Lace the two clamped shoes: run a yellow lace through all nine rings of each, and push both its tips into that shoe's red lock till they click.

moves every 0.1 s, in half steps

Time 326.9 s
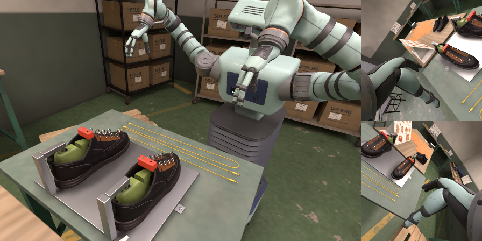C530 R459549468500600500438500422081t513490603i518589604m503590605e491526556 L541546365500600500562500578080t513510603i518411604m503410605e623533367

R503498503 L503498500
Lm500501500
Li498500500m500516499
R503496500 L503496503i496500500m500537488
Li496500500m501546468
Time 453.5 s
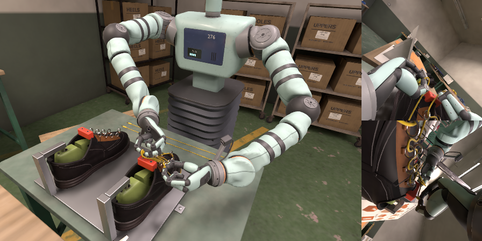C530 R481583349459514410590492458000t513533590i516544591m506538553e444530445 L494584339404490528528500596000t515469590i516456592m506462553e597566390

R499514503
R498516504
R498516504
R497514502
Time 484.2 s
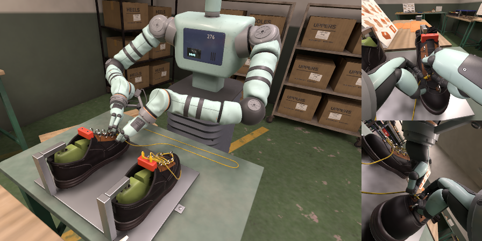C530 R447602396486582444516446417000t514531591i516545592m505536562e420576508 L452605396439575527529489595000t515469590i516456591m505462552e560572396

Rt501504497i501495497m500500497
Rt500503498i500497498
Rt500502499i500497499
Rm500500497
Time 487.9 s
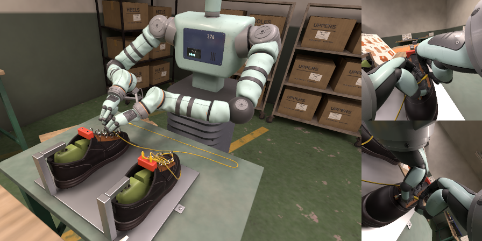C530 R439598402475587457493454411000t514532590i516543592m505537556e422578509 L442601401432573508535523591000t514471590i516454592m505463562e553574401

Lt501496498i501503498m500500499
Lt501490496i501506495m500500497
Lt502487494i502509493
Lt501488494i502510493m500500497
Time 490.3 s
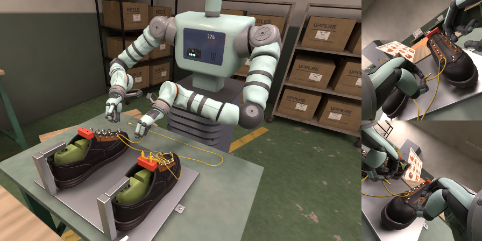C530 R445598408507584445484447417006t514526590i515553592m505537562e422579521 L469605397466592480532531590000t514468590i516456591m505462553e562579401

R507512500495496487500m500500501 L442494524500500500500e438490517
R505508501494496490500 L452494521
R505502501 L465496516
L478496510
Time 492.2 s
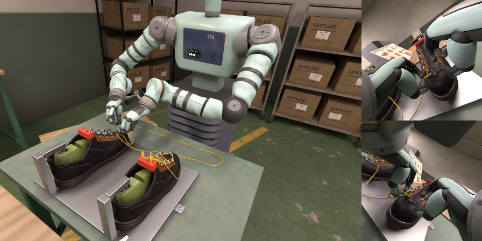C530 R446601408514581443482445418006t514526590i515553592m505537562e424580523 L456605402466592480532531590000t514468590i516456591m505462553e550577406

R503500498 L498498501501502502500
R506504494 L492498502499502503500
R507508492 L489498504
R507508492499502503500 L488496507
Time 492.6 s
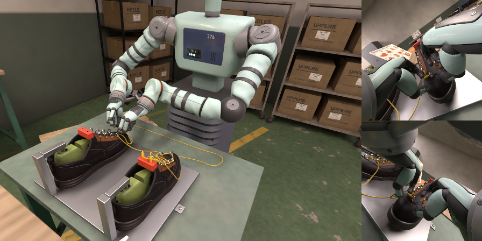C530 R447602406514581443482445418006t514526590i515553592m505537562e425581521 L454605402465592480532532589000t514468590i516456591m505462553e548577406

R506506494 L486496508
R505504497 L488496507
R503502498 L493496504
R503500498t500502500i500497500
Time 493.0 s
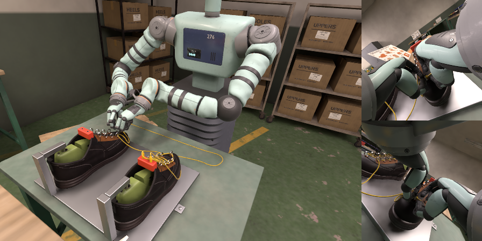C530 R447604405513581442482445419006t514526590i515553592m505537562e426583521 L451605403465592480532532589000t514468590i516456591m505462553e545576408

R503500498t500504500i500495500 L503496501
R503500498
Rt500503500i500495500
Rt500502500i500495500
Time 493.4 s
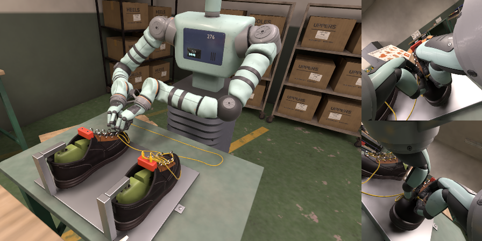C530 R447604405513581442482445419000t514530590i515547592m506537562e427583520 L452605403465592480532532589000t514468590i516456591m505462553e546576408

Rt500503500i501495500
Rt500503500
Rt500500499i500499499
Rt501502498i501497497m500500499
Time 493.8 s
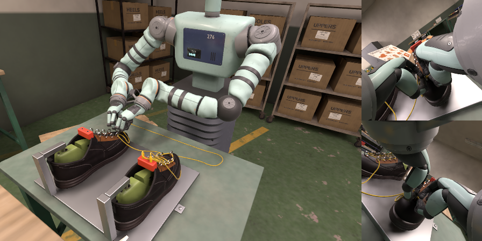C530 R447604405513581442482445419000t514531590i516545592m506537562e427583520 L452605403465592480532532589000t514468590i516456591m505462553e546576408

Rt501505497i501494496m500500497
Rt501506497i501493496
Rm500500497
Rm500500497
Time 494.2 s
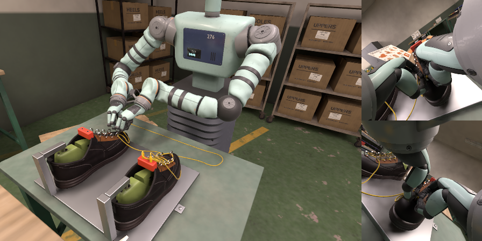C530 R447604405513581442482445419000t515532589i516543591m506537559e427583520 L452605403465592480532532589000t514468590i516456591m505462553e546576408

Rt500506498
Rm500500497 L503496501
Ri501493496
R503496501
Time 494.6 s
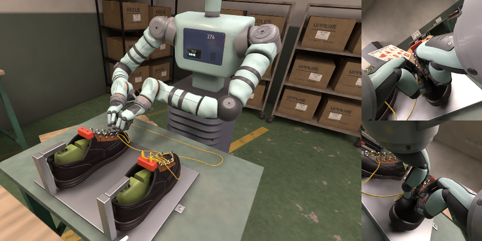C530 R447604405513581442481445419000t515533590i518544592m506537556e427583520 L452605403465592480532532589000t514468590i516456591m505462553e546576408

Rm500500498
R507496500500498500500
hold
Rm500501498
Lt502490494i502509494m500500501
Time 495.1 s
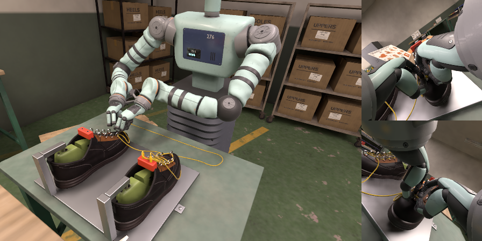C530 R447604405513581443482445419000t516533590i519544592m506537554e426583520 L452605404465592480532532589000t514468590i516456591m505462553e546576408

R508496502 L500496500t501497498i500501498m500502503
Lt500503500i499494500m500500505
Lt500505500i499492500m500501507
Li499492501
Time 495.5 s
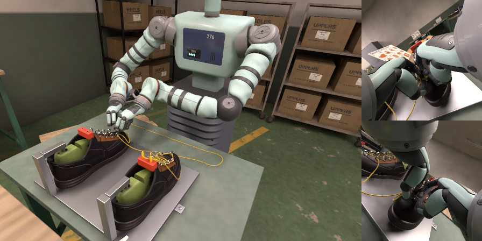C530 R447604405513581443482445419000t516533590i519544592m506538552e426583520 L451604404465591480532532589000t514471590i516453591m505463557e545576408

Lt501503501i499496501m500500504
R502496503501500502500 L506488503501502502500e501492490
R495494507504502502500 L512476505501504502500
R488492512505506504500 L508472507504508502500t500499500
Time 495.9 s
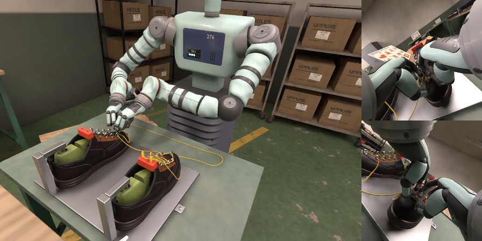C530 R446604405512582444481446418000t516533590i520544593m506538552e425582520 L452602404464591481533532589007t515475591i515447592m505463562e546575407

R484490516505508504500t501505497i498492494 L499476510507514505500
R482490520503512505500 L488482511508518507500
R480490521503518505500 L481488511509522508500
R483492519500518504500t501503498i500496497 L479494512509522508500
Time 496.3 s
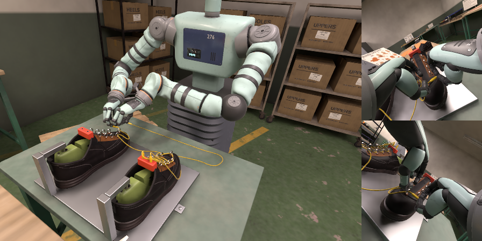C530 R441603409504584445475448418000t516533590i516543591m506538552e427583524 L449599406458590492543528586006t515474591i515447592m505463562e548572402

R486494515500518504500 L483498510508518507500
R492494509500512504500 L490498506505510504500
Rt501504498
hold
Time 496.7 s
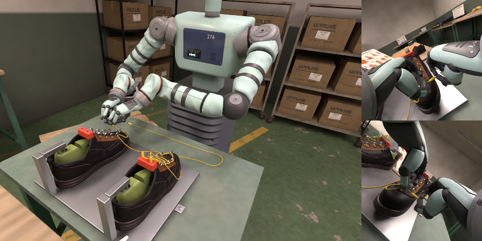C530 R439602411497584445469447421000t516532590i516543591m506538552e430586525 L446599408455589499550526583006t515474591i515447592m505463562e548570401

L503496501500502500500
hold
hold
hold
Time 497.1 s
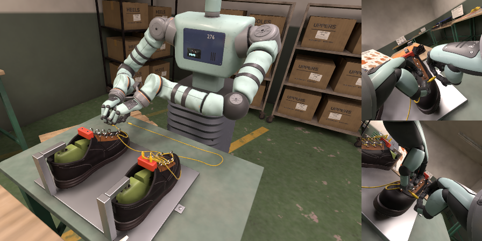C530 R439602411497584445470447421000t516532590i516543592m506538552e430586525 L446599408455589499551526582006t515474591i515447592m505463562e548570401

hold
hold
L491506505497496490500e476492510
L483516510492494482500e455488522
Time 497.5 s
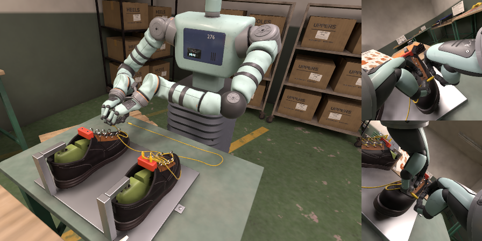C530 R439602411497584445470447421000t516532590i516543591m506538552e430586525 L445600408460591497550525583006t515474591i515447592m505463562e546570401

L484516509492496486500
L493512504
L500504500
Rt499505498 L503498501500500500500t500498500i501503500
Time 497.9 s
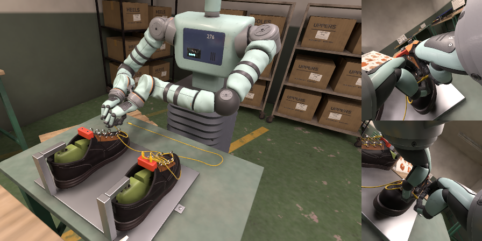C530 R438603411497584445470447421000t516532590i516543591m506538552e430586525 L443603409464593494550525583006t515474591i515447592m505463562e542569404

Lt500496500i501506500
L499496503t500496500
Lt500497500i501506500
Lt500497500i501506499
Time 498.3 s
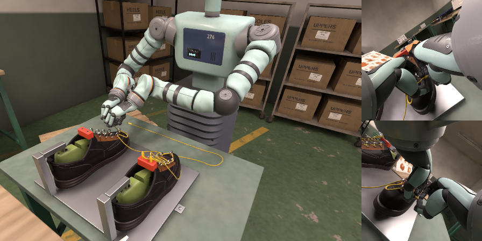C530 R438602411497584445470447421000t516532591i516543591m506538552e430586525 L443603409464593494550525583000t515470591i516454592m505463562e541569405

Lt500497500i500503500
Lt500499498i500503498
Lt501494495i501507495m500500498
L503498501t501490493i502511492m500500497
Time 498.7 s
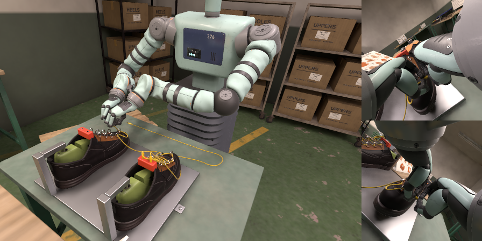C530 R439602411497584445470447421000t516532591i516543591m506538552e430586525 L443603409464593494550525583000t515469590i516455592m505463562e541569405

hold
Lt501488494i502512493m500500497
Rt500506497
Ri501495497 Lm500500497
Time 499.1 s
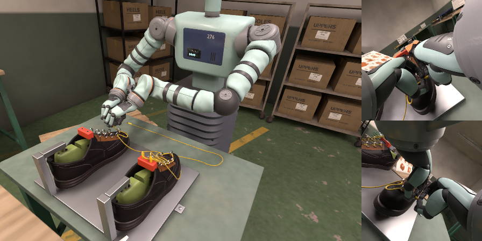C530 R439602411497584445470447421000t516532591i516543591m506538552e430586526 L443603409464593494550525583000t515468590i516455592m505463558e541569405

Rt500507496i501494497 Li502512492
Rt500504498i501497498
R501496502t501500500i500500499 L501496502m500500498
Rt500499500i500501500
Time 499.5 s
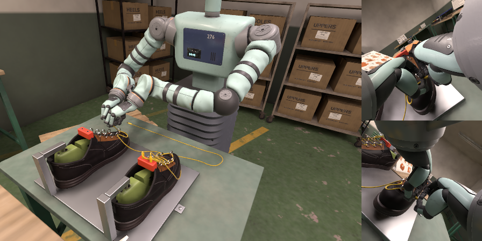C530 R438602411497584445470447421000t516531591i516543591m506538552e430586526 L443603409464593494550525583000t515468590i516455592m506463555e541569405

Rt500498500i500502500
R504496495500498496500t500497500i500503500 L505494497500496496500m500499498
R507492484497492488500t500497500i500504500 L511490487496492486500
R509488479494490478500t500495500i499507500m500499504 L515486478495488480500
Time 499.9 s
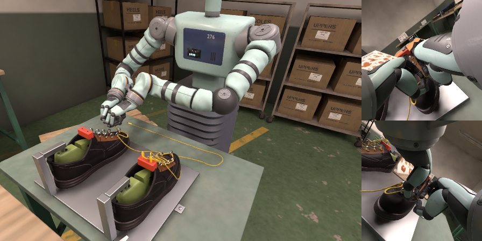C530 R439602409505583444469448420002t516528591i516547591m506538553e429585524 L444602407471595491549523584000t515468590i516455592m506462553e540568405

R506484483491490473500t499497500m500498506 L515482475494486478500
R502484487488490472500t499499500m500498506 L515482475493486476500
R497482488487492470500m500500505 L515482475493486476500
R496488489487492470500m500500504 L514486476494486478500e476482510
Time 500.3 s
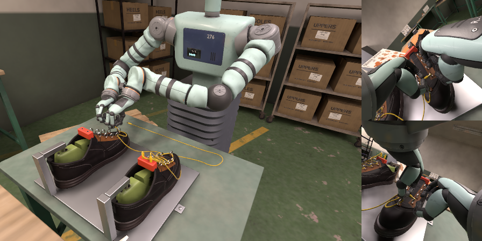C530 R440599405526574438463449423006t515526591i515552591m506536560e425582523 L447599401489598485543518588000t515468590i516455592m506462553e535566408

R492500491490492471500 L511494480494486478500
R490508494492496475500 L507504489493488481500
R493514500492500482500 L502510496496492489500e479488512
R499514503494502490500 L501508502499496494500e486488504
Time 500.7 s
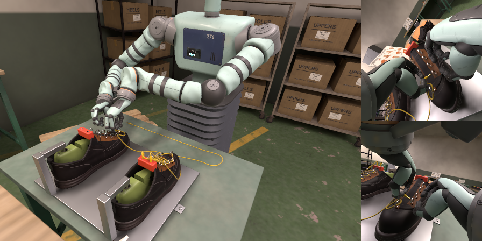C530 R438601404540564435456451425005t515526591i515552591m506536562e424580523 L448601399502598481538517591000t515468590i516455592m506462553e530564411

L503502501e494492501
hold
R503496501500500500500
hold
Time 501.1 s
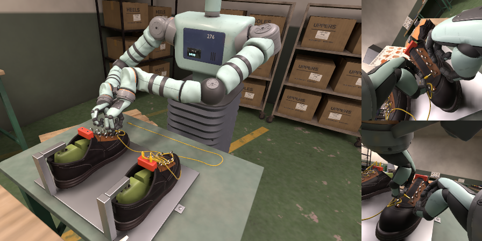C530 R438602404540564434455451425005t515526591i515552591m506536562e425581523 L449601399503598481538516591000t515468590i516455592m506462553e530563411

hold
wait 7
R505500497 L499496503499502503500
R509502492502502499500 L496498505500502504500
R511502491503502498500 L491500505
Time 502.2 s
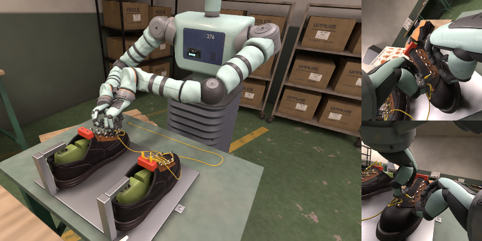C530 R439602403540564434454452425005t515526591i515552591m506536562e425582522 L448602399502598481539517591000t515468590i516455592m506462553e530563411

R509504492 L488502507501500502500e486484504
R508504493 L488502507e485480502
R506502494 L490500506e486482504
R505502497 L495498503
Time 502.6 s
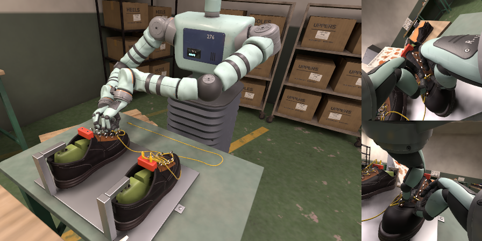C530 R440604402540564435454453425005t515526591i515552591m506536562e426583521 L445603400501598481538517591000t515468590i516455592m506462553e527559412

R506500499t500503500i500498501
R506500499t500505500i500495501
R503498498500502500500
Rt500504500i501494500
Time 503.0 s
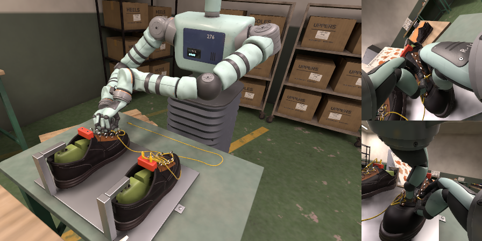C530 R440604401540564435454453425001t515529591i515549592m506536562e427584520 L444603400501598482538517591000t514468590i516455592m506462553e526559412

Ri501494499
Rt500503500
Rt500500499i500499499
Rt501503497i501497497m500501499
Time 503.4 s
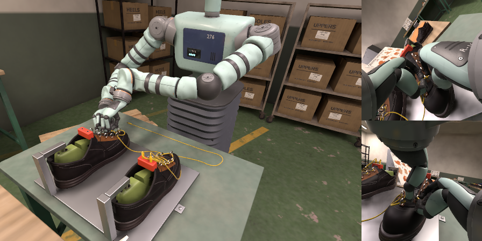C530 R440604401540564435453453425000t515532591i516545592m506536562e427584520 L444603400501598482538517591000t514468590i516455592m506462553e526559412

Rm500500498
Rt500504498i500496498m500500497
Ri500495498
Rt500505498i501495498m500500497
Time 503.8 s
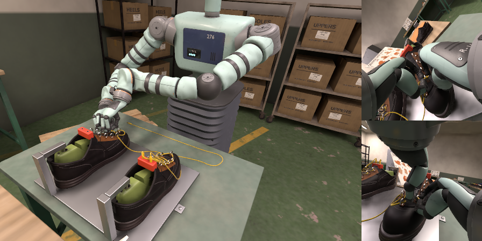C530 R440604401540564435453453425000t515532590i516544591m506536559e428584520 L444603400501598482538517591000t514468590i516456592m506462553e526559412

Rt500503499i500498499m500500499
R503498501t501500500i500500499m500500501
Rt500499500i500501500
Rt500497500i500502500
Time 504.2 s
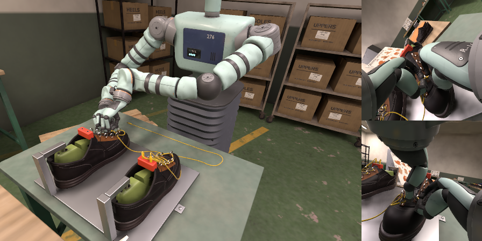C530 R440604401540564435453453425000t515532590i516544591m506536559e428584520 L444603400501598482538517591000t514468590i516456592m506462553e526559412

Rt500497500i500503500
Rt500496500i499504500
Ri499506500m500500501
Rm500500502
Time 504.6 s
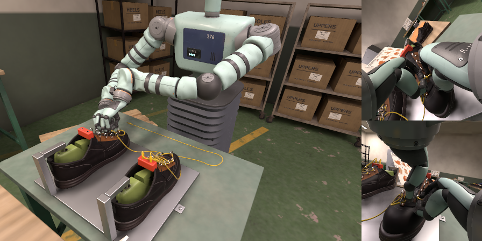C530 R440604401540564435453453425002t515528590i515549591m506536559e428584520 L444603400501598482538517591000t514468590i516456592m506462553e526559412

hold
Rm499500502
Ri500501500
hold
Rt500505500i501495500
R504498500i500495500
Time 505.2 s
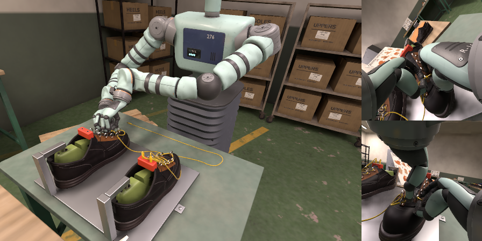C530 R440604401540564435453453425003t515528590i515551592m505536562e428584520 L444603400501598482538517591000t514468590i516456592m506462553e526559412

Ri500495500
Rt500498500i500495500
hold
Rt500499500i500499500
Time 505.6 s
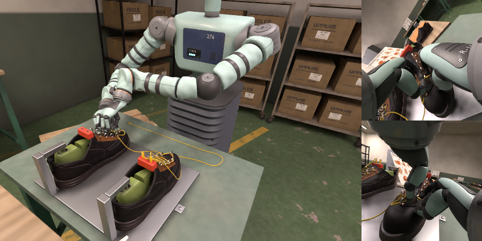C530 R440605401540564435453453425000t514529590i516545592m505536562e428584520 L444603400501598482538517591000t514468590i516456592m506462553e526559412

Rt500502499i500499498
Rt501505498i501496497m500500498
Rt501506498m500500497
Rt501504499
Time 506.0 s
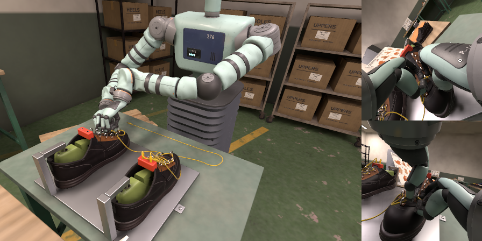C530 R440605401540564435453453425000t514530590i516544590m505536560e428585520 L444603400501598482538517591000t514469591i516456592m506462553e526559412

Rt501502499i500499500m500500497 L503496501
hold
Rm500500497
Rt501503499 Lt501494497i501507496
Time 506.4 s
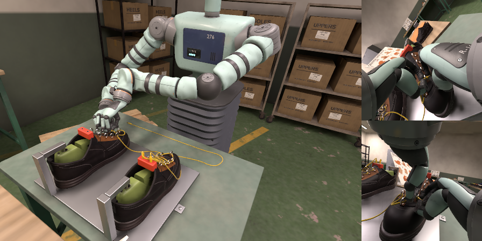C530 R440605401540564435453453425000t514530590i516544591m505536556e428585520 L444603400501598482538517591000t514469591i516456592m506462553e526559412

Rm500501499 L501496502t500499500i500501500e496490498
R500498500 Lt500501500i500499500e495488496
Rt501504499i500498499m500501499 Lt500502500i500498500
R502496499 Lt500503500i500498500
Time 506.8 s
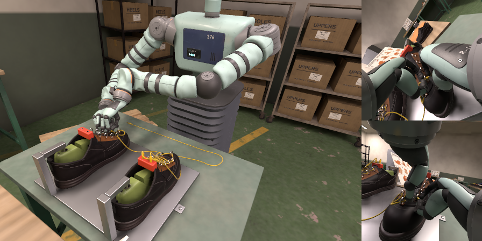C530 R440605401540564435453453425000t515530590i516544591m505537555e428585520 L444603400501598481538517591000t514470591i516455592m506462553e526558411

Lt500504500i499494500m500500501
R498496501504500502500t500505498i500498499m500500499 L503490501501502502500t500504499i499493499m500501505
R491496505508500507500t500506497i500497499 L504476502503504505500t500502499i499495499m500502506e507486484
R486496508510500510500t500504498i500498499m500500498 L503470505506506510500m500501506e510484478
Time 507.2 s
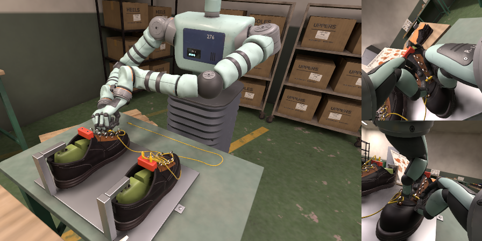C530 R438605402538568437455454423000t515532589i516544591m505537554e426583520 L444600401498599483540516590005t514474590i515448592m506464558e527557409

R484494512512500512500t500501500i500499500m500500499 L500476507510508513500t501500500m500500505
R485492514511504515500m500500501 L497484506512510516500
R487492514509510520500t500502499i500498499e501502506 L494490506514512520500
R489490513508514525500 L491496505517512520500
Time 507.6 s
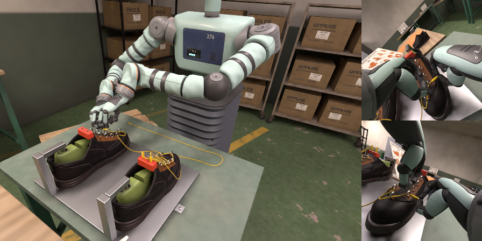C530 R435604404528576441457455422000t514532590i516544591m505537554e424580522 L442597402486599492544514589006t515474590i515447592m506464562e531556404

R491488512507516528500 L490500506518512522500
R491488512506516526500m500500501 L488502507515512521500
R491488512505514525500 L490502506514512520500
R493492511504510519500 L494502506511510515500
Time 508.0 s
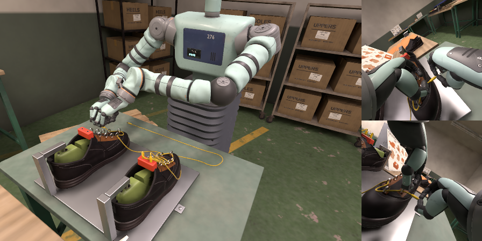C530 R431602407503582443458450425000t514532590i516544591m505537555e428585523 L438598404470595506551511585006t515474590i515447592m506464562e536558401

L498498504
R501496502
L503496501501500502500
hold
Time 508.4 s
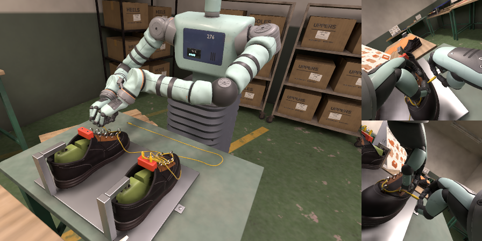C530 R430602408501583444458449425000t514532590i516544591m505537555e429586523 L438598404468594508552510585006t515474590i515447592m506464562e537559400

hold
L494508506
L486520513
L487520510
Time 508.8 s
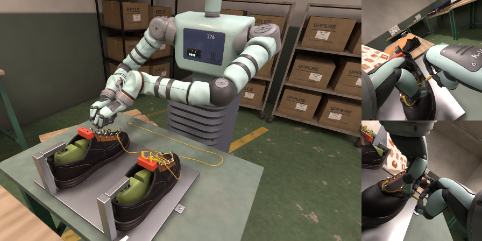C530 R431602408501583444458449425000t514532590i516544591m505537555e429586523 L436602406468594508552510585006t515474590i515447592m506464562e535560402

L494514506
L499506503
Lt500498500i501503500
Lt500495500i501505500
